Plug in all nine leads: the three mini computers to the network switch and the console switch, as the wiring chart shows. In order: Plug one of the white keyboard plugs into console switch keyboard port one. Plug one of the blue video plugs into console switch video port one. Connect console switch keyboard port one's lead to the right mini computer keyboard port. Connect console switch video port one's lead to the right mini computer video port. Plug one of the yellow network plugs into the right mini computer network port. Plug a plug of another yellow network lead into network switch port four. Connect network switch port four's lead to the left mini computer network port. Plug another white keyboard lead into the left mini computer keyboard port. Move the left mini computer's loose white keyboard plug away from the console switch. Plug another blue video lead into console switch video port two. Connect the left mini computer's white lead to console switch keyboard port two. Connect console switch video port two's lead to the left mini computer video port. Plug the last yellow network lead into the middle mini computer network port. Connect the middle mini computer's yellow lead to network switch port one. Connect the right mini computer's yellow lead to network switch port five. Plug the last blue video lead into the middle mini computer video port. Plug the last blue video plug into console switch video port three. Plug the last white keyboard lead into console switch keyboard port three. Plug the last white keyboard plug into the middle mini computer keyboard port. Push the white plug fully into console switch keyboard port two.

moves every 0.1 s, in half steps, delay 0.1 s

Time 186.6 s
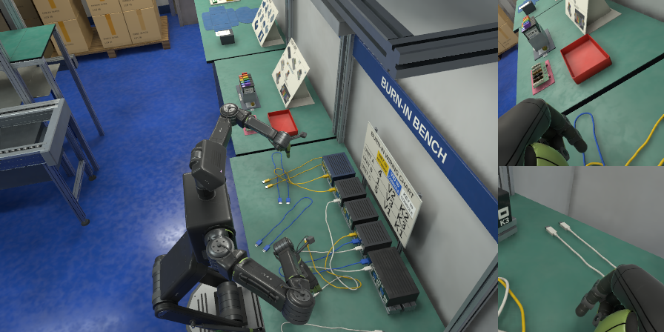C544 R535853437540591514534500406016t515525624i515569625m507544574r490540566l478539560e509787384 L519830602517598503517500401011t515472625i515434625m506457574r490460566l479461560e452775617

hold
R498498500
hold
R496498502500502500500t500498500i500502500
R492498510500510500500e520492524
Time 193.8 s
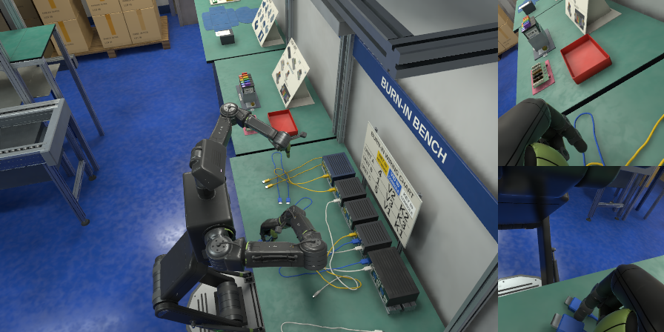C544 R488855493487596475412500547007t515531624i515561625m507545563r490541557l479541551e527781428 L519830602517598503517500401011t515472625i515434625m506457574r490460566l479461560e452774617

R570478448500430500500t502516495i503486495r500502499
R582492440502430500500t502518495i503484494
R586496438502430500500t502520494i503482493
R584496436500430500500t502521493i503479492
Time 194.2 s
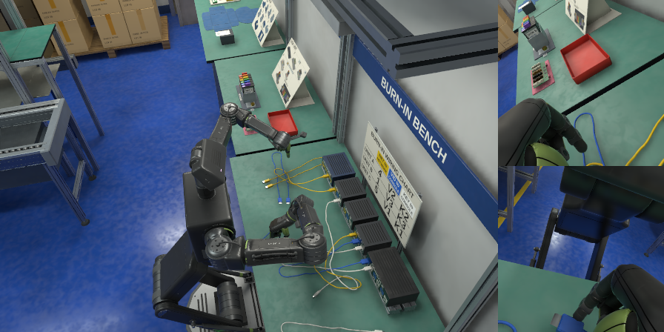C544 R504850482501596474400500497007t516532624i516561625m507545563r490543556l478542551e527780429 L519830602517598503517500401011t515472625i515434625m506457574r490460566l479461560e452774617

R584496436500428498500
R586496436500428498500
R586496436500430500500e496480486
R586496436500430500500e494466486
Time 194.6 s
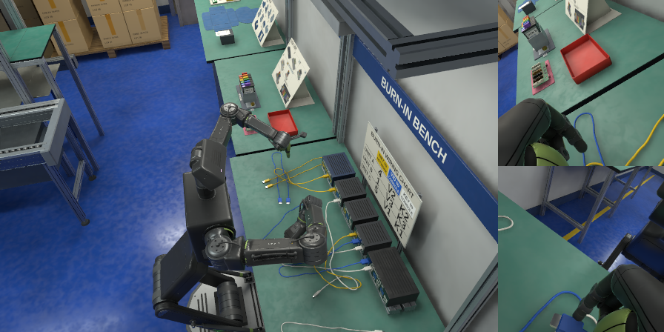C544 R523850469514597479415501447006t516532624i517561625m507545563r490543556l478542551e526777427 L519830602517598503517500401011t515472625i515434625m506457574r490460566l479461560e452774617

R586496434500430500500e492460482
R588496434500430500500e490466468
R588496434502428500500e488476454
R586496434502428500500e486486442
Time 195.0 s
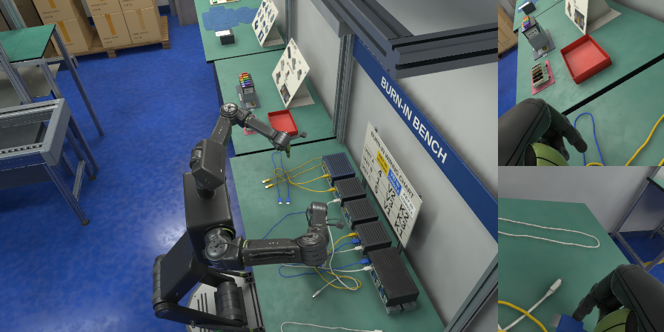C544 R540849457521597488447501415006t516532624i517561625m507545563r490543556l478542551e525771422 L519830602517598503517500401011t515472625i515434625m506457574r490460566l479461560e452774617

R586496434500430500500e484496434
R588498436500430500500e480496432
R586502442500434500500t503521492
R570510462500456500500
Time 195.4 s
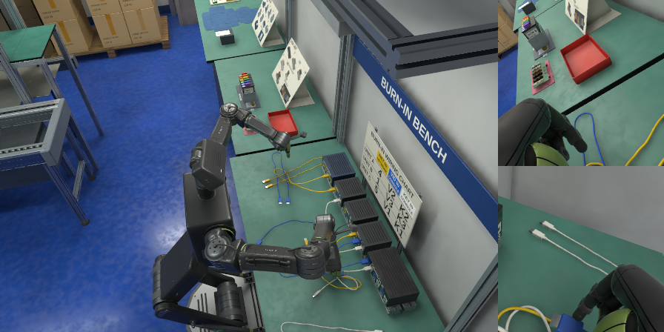C544 R562848443523597502503502400006t516532624i517561625m507545563r490543556l478542551e520768405 L519829602517598503517500401011t515472625i515434625m506457574r490460566l479461560e452774617

R550518486500482498500e502520494
R534520498e508526506
R520514502500498498500
Rt502517494i502482493
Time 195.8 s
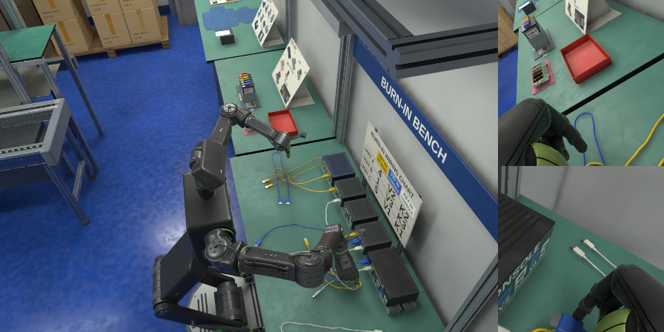C544 R571852440522597505517502401006t516532624i517561625m507545563r490543556l478542551e520772405 L519830602517598503517500401011t515472625i515434625m506457574r490460566l479461560e452774617

R500500498t502510497i501489496m500500499
Rt501508498i500491497
hold
hold
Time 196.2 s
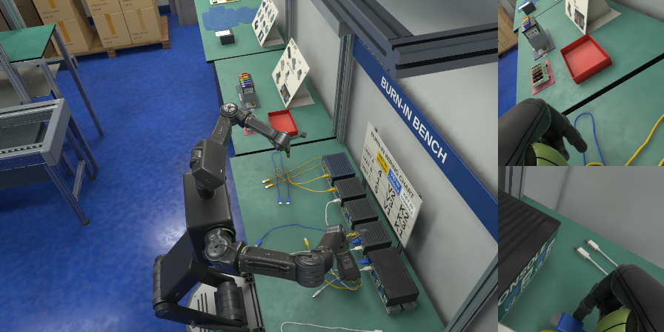C544 R573852440523597505517501401007t517531624i516561625m507545562r490543556l478542551e521772405 L519830602517598503517500401011t515472625i515434625m506457574r490460566l479461560e452774617

hold
R504498500500498500500
R512498500
R524498502498494498500
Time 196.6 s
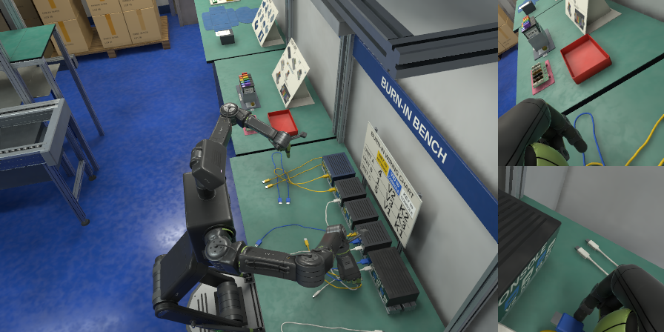C544 R573852440523597505518501402007t517531624i515561625m507545562r490543556l478542551e521772406 L519830602517598503517500401011t515472625i515434625m506457574r490460566l479461560e452774617

R532498504496492496500
R538496506496490496500
R538496504498490498500
R526498504500492498500
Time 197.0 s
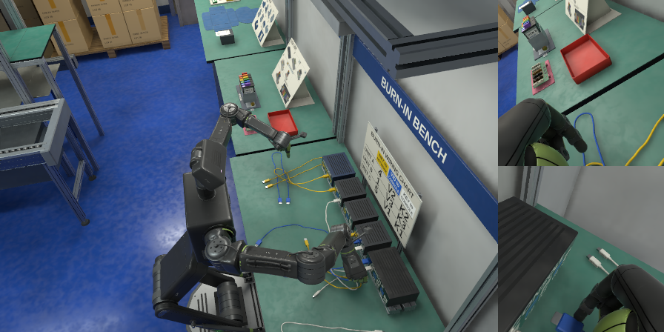C544 R580852441524597504523499403007t517531624i515561625m507545562r490543556l478542551e522773409 L519830602517598503517500401011t515472625i515434625m506457574r490460566l479461560e452774617

R516498502
R510496500
R508498500
R506498500
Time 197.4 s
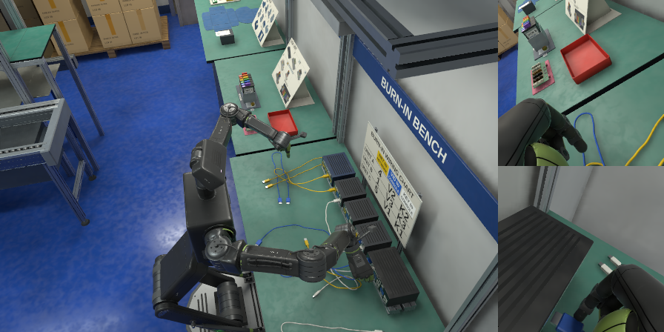C544 R585852442524597505526498403007t517531624i515561625m507545562r490543556l478542551e523774411 L519830602517598503517500401011t515472625i515434625m506457574r490460566l479461560e452774617

R506498500
hold
R504498500t500511497i501490497m500500501
Rt501513496i502488496
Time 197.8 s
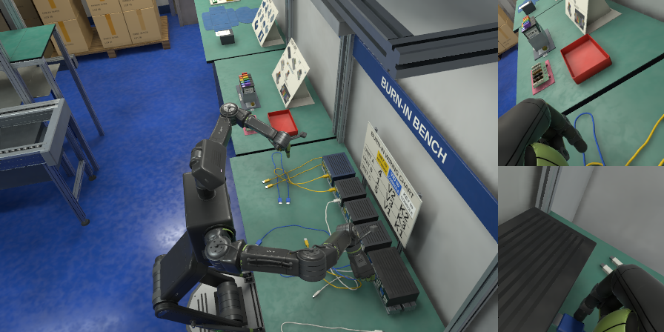C544 R586852442524597505526498403007t516531624i515561625m507545562r490543556l478542551e523774411 L518830602517598503517500401011t515472625i515434625m506457574r490460566l479461560e452774617

Rt501515495i502485495
Rt502517495i503483494
Rt502519494i503481493
Rt504525491i505476490
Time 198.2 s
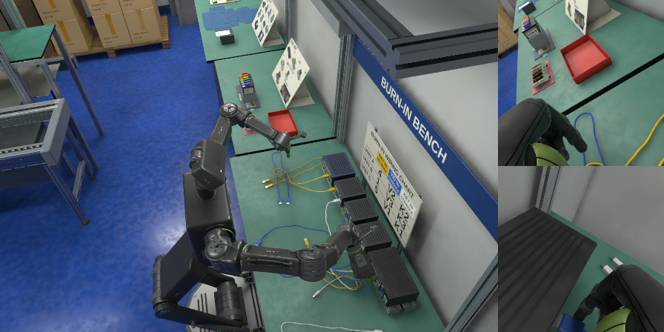C544 R586852442524597505526498403006t515532624i515561625m507545563r490543556l478542551e523775411 L519830602517598503517500401011t515472625i515434625m506457574r490460566l479461560e452774617

Rt504531487i506469485
R502498502500502498500t505532486i507468484
R504498502t505532485
R506498502500504498500i507467483
R508496504500506498500
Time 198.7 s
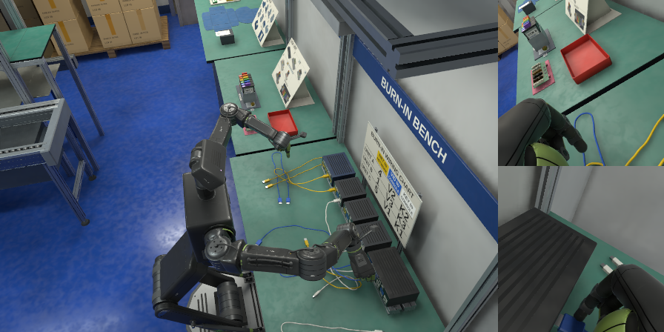C544 R587852442525597504524498403005t514533624i515561625m507545563r490543556l478542551e523775413 L518829602517598503517500401011t515472625i515434625m506457574r490460566l479461560e452774617

R510498504502506496500
R512498504502506496500
R512498506500506498500
R512498506500506498500
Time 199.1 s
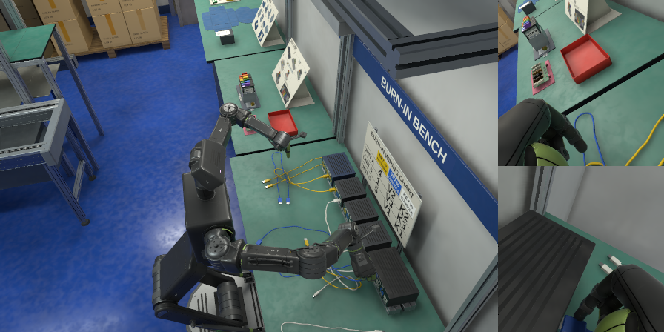C544 R588852442526597503519497402005t511534623i515562625m507545563r490543556l478542551e524776415 L518829602517598503517500401011t515472625i515434625m506457574r490460566l479461560e452774617

R512498508502504496500t511531486
R510498508502504496500
R510498508502504496500
R512500508502502496500
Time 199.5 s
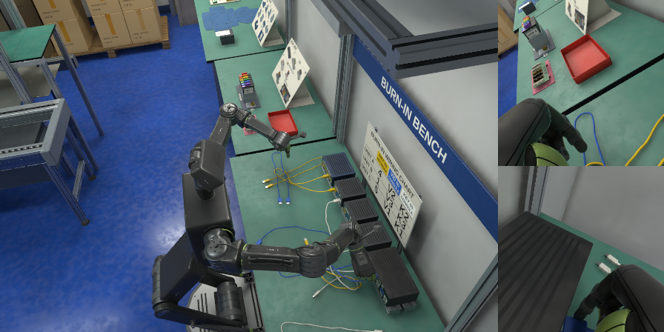C544 R588852443527596502515497401004t510534623i515562625m507545563r490543556l478542551e524776416 L518829602517598503517500401011t515472625i515434625m506457574r490460566l479461560e452774617

hold
R512498508t509531486
hold
hold
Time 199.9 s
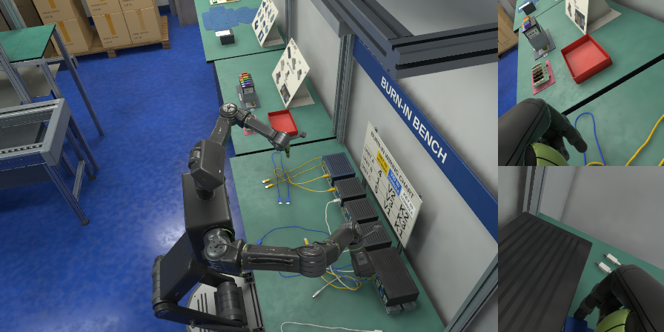C544 R588852443528596502514497401004t508535623i515562625m507545563r490543556l478542551e525777416 L518829602517598503517500401011t515472625i515434625m506457574r490460566l479461560e452774617

hold
R508498508502502498500t511531485i507465482
R508498510502504496500t512532485
R510500512502504496500i507464481
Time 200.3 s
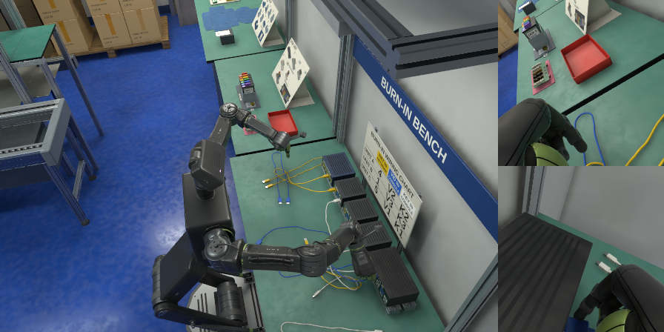C544 R589852443528596501513498401004t508535622i515562625m507545563r490543556l478542551e525777417 L518829602517598503517500401011t515472625i515434625m506457574r490460566l479461560e452774617

R510500512502504496500
R510498510
R510498510500500498500
hold
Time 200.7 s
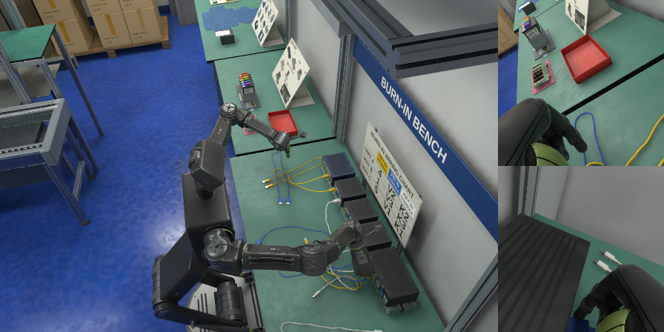C544 R589852443529596500509498400003t507536622i516563626m507545563r490543556l478542551e525777418 L518829602517598503517500401011t515472625i515434625m506457574r490460566l479461560e452774617

hold
R510500510502502496500t514532485i508462480
R510500512502504494500t514533484i508461479
R510500512502504496500t515533484
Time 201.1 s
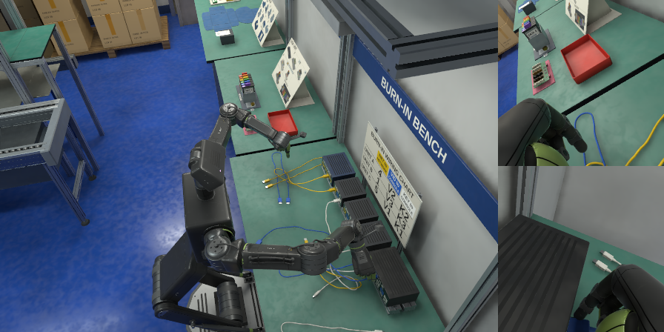C544 R589852443530595499507497400003t507536622i515563626m507545563r490543556l478542551e525778419 L518829602517598503517500401011t515472625i515434625m506457574r490460566l479461560e452774617

R510500510502504496500
Ri509461478
R510498506502500496500
hold
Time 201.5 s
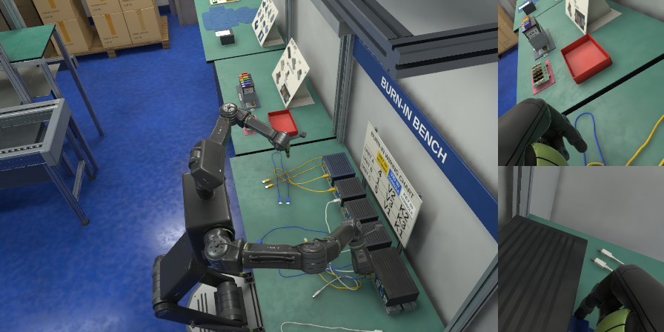C544 R589852444531595499503497400003t509536622i515563626m507545563r490543556l478542551e526778420 L518829602517598503517500401011t515472625i515434625m506457574r490460566l479461560e452774617

hold
R506498500502488502500t507518494i504478492
R504498496500476506500t500501500i500499500
R500498494500474508500t500498500i500502500
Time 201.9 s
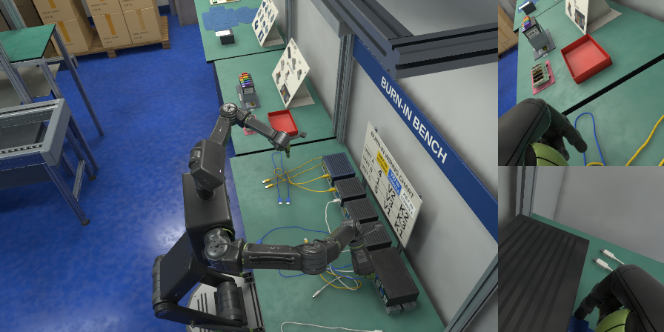C544 R589852444530596501509498400005t510535623i515563626m507545563r490543556l478542551e525778419 L518829602517598503517500401011t515472625i515434625m506457574r490460566l479461560e452774617

R498498492500478506500t500497500i500504500
R496498490500484504500t501493500i500505499m500500502r500499502l500499501
R494496492500492502500t504492501m500498506r500497503l501498505
R492488494t505493501i500502500m500500506r500498506l500499504
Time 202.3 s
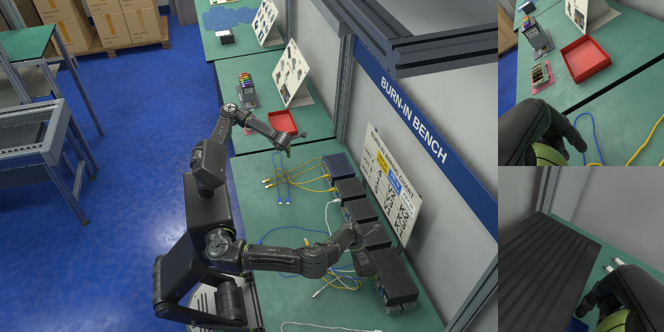C544 R589852443525597504523498403015t511527623i515569625m507545565r490541558l478540552e524776414 L519830602517599503517500401011t515472625i515434625m506457574r490460566l479461560e452774617

R490478498500502502500t504497501i500499500m499500506r500499504l501498504
R484466498500512502500t502500500m499500506l500499504
R476458496500528502500t501501500m500499504r500500502l501499504
R466460496500548502500m500499503r500500502l500501503
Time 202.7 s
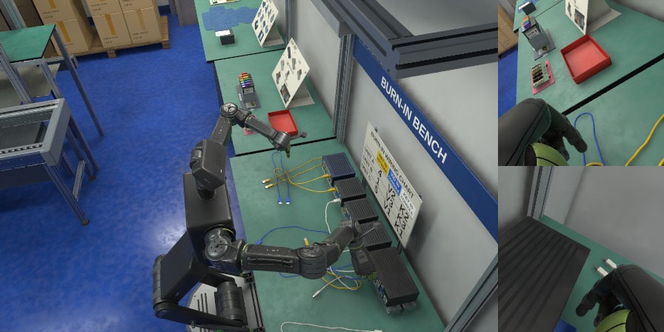C544 R586847442525597502517498401017t515524624i515569625m506544572r490540562l478539557e523773413 L519830602517598503517500401011t515472625i515434625m506457574r490460566l479461560e452774617

R460468496500564502500r500500502l500500502
R454484498500572504500m500500501r500500502l500500501
R450498498502574504500r500500502
R448506496502576504500r500500502e506518522
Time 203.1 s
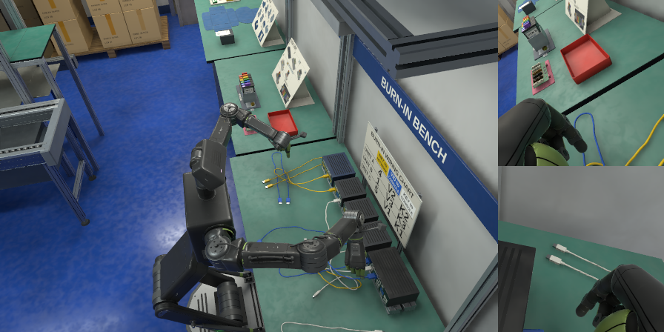C544 R577842442521597492470499405016t515525624i515569625m506543574r490540564l478539560e524773418 L519830602517598503517500401011t515472625i515434625m506457574r490460566l479461560e452774617

R448508496502574504500e504516514
R446510496504572504500e502510504
R446510496504572502500e500506494
R446508494504574502500
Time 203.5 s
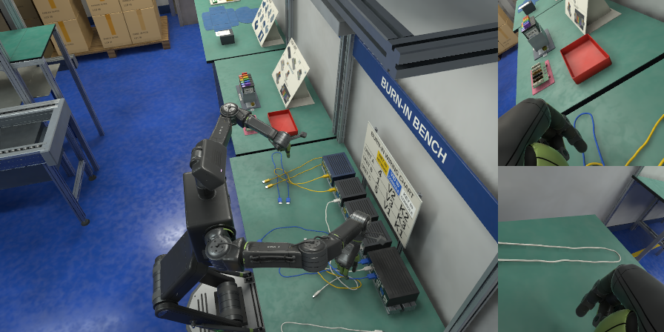C544 R566844441512598485424499435016t515525624i515569625m506543574r490540566l478539560e525776420 L519830602517598503517500401011t515472625i515434625m506457574r490460566l479461560e452774617

R446508494504574502500
R446510494504574502500
R446512496504574500500
R446512496506574500500
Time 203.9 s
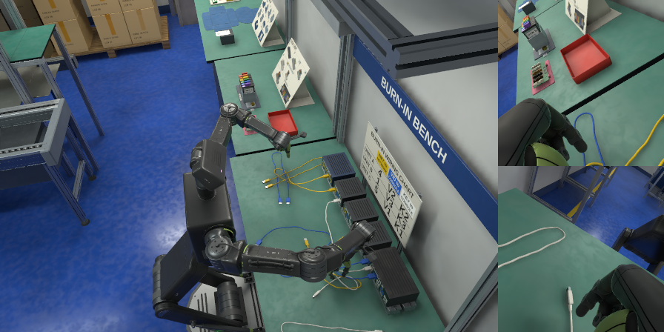C544 R554846441502599483401499485016t515525624i515569625m506543574r490540566l478539560e524778413 L519830602517598503517500401011t515472625i515434625m506457574r490460566l479461560e452774617

R446512494506574498500
R452516494506572498500
R462522494506572498500
R476532496504572498500
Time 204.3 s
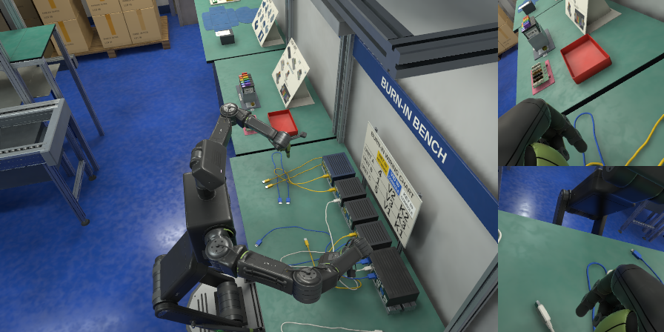C544 R542850440494599488411500545016t515525624i515569625m506543574r490540566l478539560e515781393 L518829602517598503517500401011t515472625i515434625m506457574r490460566l479461560e452774617

R488538496504566498500
R494534496502550498500
R496522498502532498500
R498510500502514498500
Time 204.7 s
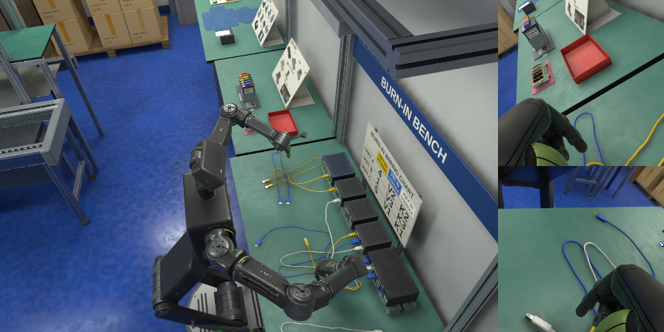C544 R541857440492599492434500575016t515525624i515569625m506543574r490540566l478539560e510784384 L519829602517598503517500401011t515472625i515434625m506457574r490460566l479461560e452774617

hold
hold
hold
hold
R496502496494500508500t500504500i500496500
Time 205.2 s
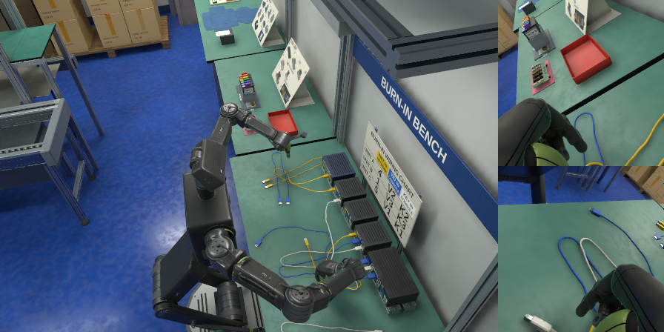C544 R541858440492599493435500576016t515525624i515569625m506543574r490540566l478539560e509784384 L519830602517598503517500401011t515472625i515434625m506457574r490460566l479461560e452774617

R492508494484500518500t501509498i501491498m500500499r500500499l500500499
R488518492470500532500t500503500i500497500m500500501r499500500l501500500
R486526490462500542500t501511497i502489497m500500499r500500499l501500499
R486530490464500540500t499498501i499502501m500500501r500500501l500500501
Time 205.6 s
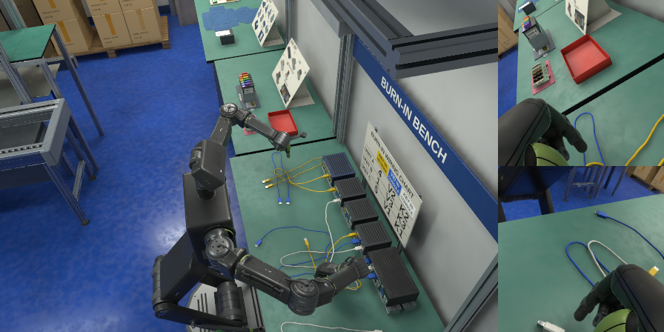C544 R538862438470592474435500576006t516532623i516562624m507543574r490540565l479539559e517787395 L519829602517598503517500401011t515472625i515434625m506457574r490460566l479461560e452774617

R490528492474500528500t500508498i501491498m500501499r500500499l500500499
R492524494486500514500t499494502i498506502m500500501r500500501l500500501
R496520496496500504500i499505501
R498514498
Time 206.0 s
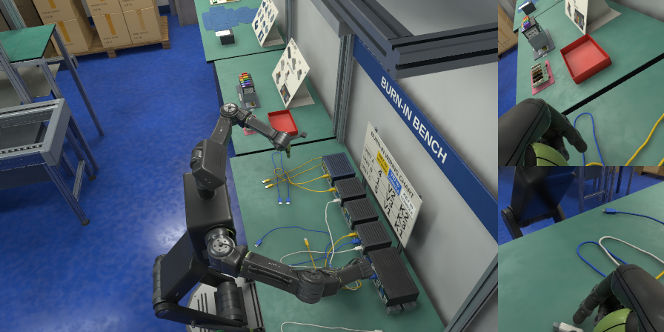C544 R536867436457583464435500576007t515531624i515562625m507543574r490540566l479539560e521793403 L519830602517598503517500401011t515472625i515434625m506457574r490460566l479461560e452774617

R498508498
R498504500
hold
hold
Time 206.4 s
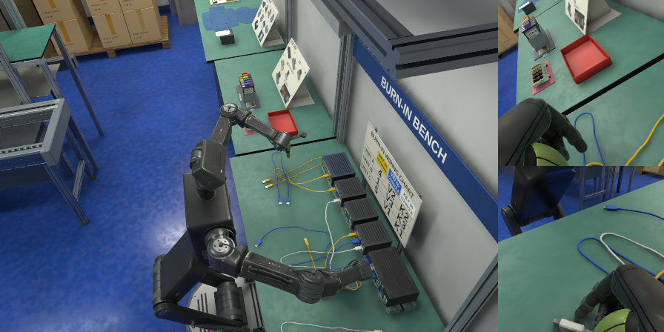C544 R536868436458583464435500576010t515529624i515565625m507543575r490540566l479539560e521794403 L519830602517598503517500401011t515472625i515434625m506457574r490460566l479461560e452774617

R498498498
Rt500506500i501495500
hold
R498500500t500506500i500495500
Rt500505500i500495500
R498500500t499505500i500495500
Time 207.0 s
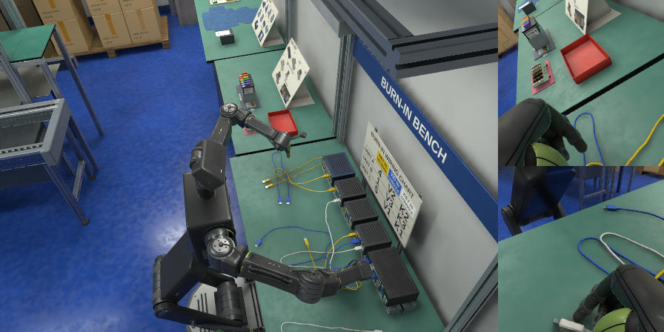C544 R536869436458583464435500576003t516534625i516560625m507543574r490540566l479539560e521794403 L519830602517598503517500401011t515472625i515434625m506457574r490460566l479461560e452774617

Rt500506499i501495500
Rt499503499i500498500
Rt500507498i501494498m500500499r500500499l500500499
Rt500512496i502489496m500500497r500500497l501500497
